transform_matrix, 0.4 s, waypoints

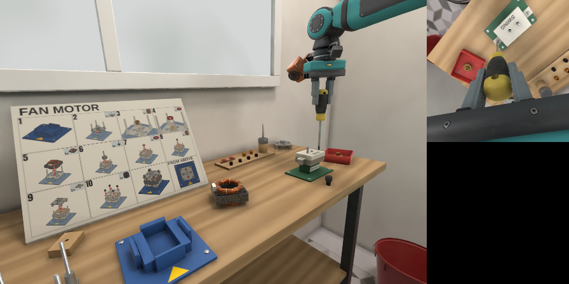R 522 1 234, 0 0 -100, 34 94 0, 31. Camera 72 581 262, 90 -38 -22, -40 -91 -5
matrix: -0.940 0.341 -0.001 0.522 0.341 0.940 -0.001 0.001 0.000 -0.002 -1.000 0.234; gripper: 0.031

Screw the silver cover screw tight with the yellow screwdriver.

matrix: -0.811 -0.585 0.002 0.521 -0.585 0.811 -0.005 0.005 0.001 -0.005 -1.000 0.234; gripper: 0.022
